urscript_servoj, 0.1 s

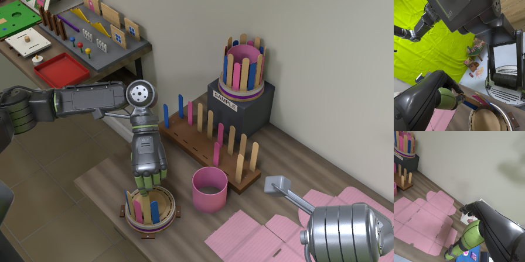R joints 91 66 -53 111 -101 98 -140, 453 -319 399, 0 0 -100, 100 0 0, 96, tips 15 -12 123, 21 106 124, 4 106 125, -13 107 122, -28 104 102. L joints 66 40 -67 86 120 -90 -83, 409 125 160, -12 -16 -98, 60 78 -20, 0, tips 16 -42 124, 17 -54 125, 7 -45 63, -10 -43 56, -22 -42 51. Torso joints 427. Base. Camera 72 -393 1015, 48 49 -73, 71 -70 0
servoj([1.5882, 1.1571, -0.9175, 1.9428, -1.7715, 1.7184, -2.4515]) # right
rq_move(0) # right
set_thumb([0.015, -0.012, 0.123]) # right
set_index([0.021, 0.106, 0.124]) # right
set_middle([0.004, 0.106, 0.125]) # right
set_ring([-0.013, 0.107, 0.122]) # right
set_little([-0.028, 0.104, 0.102]) # right
servoj([1.1535, 0.6987, -1.1763, 1.5097, 2.0900, -1.5744, -1.4485]) # left
rq_move(255) # left
set_thumb([0.016, -0.042, 0.124]) # left
set_index([0.017, -0.054, 0.125]) # left
set_middle([0.007, -0.045, 0.063]) # left
set_ring([-0.010, -0.043, 0.056]) # left
set_little([-0.022, -0.042, 0.051]) # left
set_torso([0.427])
set_base([0.000, 0.000, 0.0000])

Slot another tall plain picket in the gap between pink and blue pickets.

servoj([1.1451, 0.6948, -1.1788, 1.5103, 2.0829, -1.5662, -1.4510]) # left
rq_move(254) # left
set_thumb([0.018, -0.052, 0.121]) # left
set_index([0.019, -0.044, 0.122]) # left
